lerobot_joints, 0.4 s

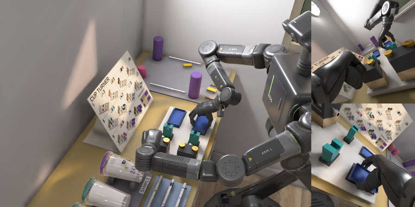R joints 70 41 -103 139 28 -108 120, 318 -156 848, 0 -3 -100, 92 -40 1, 52, tips 15 12 124, 24 80 125, 6 80 125, -10 43 56, -22 42 51. L joints 68 18 -64 43 133 -83 -91, 536 36 917, -16 -52 -84, 18 82 -55, 0, tips 21 -44 80, 17 -51 125, 6 -43 75, -10 -40 67, -22 -39 60. Torso joints 298. Base. Camera 669 1136 2029, -8 -77 -63, -100 6 6
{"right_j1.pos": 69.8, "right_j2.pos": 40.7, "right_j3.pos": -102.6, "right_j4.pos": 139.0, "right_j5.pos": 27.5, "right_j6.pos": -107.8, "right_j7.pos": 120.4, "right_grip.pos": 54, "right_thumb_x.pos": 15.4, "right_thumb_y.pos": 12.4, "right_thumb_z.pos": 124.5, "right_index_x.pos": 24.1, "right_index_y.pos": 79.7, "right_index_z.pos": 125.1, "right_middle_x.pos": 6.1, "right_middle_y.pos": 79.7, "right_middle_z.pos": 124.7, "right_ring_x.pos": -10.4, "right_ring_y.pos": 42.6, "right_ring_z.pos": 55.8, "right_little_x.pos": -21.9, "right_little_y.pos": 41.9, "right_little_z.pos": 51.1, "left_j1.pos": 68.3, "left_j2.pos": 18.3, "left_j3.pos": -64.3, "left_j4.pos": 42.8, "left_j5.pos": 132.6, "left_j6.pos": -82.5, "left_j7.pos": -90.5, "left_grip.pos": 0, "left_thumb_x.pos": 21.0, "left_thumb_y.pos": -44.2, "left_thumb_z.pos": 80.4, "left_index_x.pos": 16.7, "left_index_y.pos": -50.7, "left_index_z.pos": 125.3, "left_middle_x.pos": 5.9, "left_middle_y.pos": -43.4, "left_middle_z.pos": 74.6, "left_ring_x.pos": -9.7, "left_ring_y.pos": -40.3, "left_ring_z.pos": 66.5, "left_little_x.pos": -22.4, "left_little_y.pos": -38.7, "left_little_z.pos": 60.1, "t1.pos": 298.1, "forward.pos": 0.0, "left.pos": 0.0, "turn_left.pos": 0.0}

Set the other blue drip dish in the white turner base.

{"right_j1.pos": 69.0, "right_j2.pos": 39.9, "right_j3.pos": -104.3, "right_j4.pos": 138.1, "right_j5.pos": 24.7, "right_j6.pos": -108.6, "right_j7.pos": 120.7, "right_grip.pos": 39, "right_thumb_x.pos": 17.8, "right_thumb_y.pos": 42.6, "right_thumb_z.pos": 118.4, "right_index_x.pos": 23.0, "right_index_y.pos": 65.9, "right_index_z.pos": 123.1, "right_middle_x.pos": 5.7, "right_middle_y.pos": 65.1, "right_middle_z.pos": 121.2, "right_ring_x.pos": -10.6, "right_ring_y.pos": 42.5, "right_ring_z.pos": 56.1, "right_little_x.pos": -21.3, "right_little_y.pos": 41.5, "right_little_z.pos": 51.5, "left_j1.pos": 67.6, "left_j2.pos": 17.8, "left_j3.pos": -64.8, "left_j4.pos": 41.9, "left_j5.pos": 131.8, "left_j6.pos": -82.2, "left_j7.pos": -91.1, "left_grip.pos": 0, "left_thumb_x.pos": 21.1, "left_thumb_y.pos": -44.4, "left_thumb_z.pos": 79.9, "left_index_x.pos": 15.9, "left_index_y.pos": -50.9, "left_index_z.pos": 124.4, "left_middle_x.pos": 6.2, "left_middle_y.pos": -43.4, "left_middle_z.pos": 75.4, "left_ring_x.pos": -9.6, "left_ring_y.pos": -40.1, "left_ring_z.pos": 67.1, "left_little_x.pos": -22.8, "left_little_y.pos": -38.6, "left_little_z.pos": 60.8, "t1.pos": 297.6, "forward.pos": 0.0, "left.pos": 0.1, "turn_left.pos": 0.0}
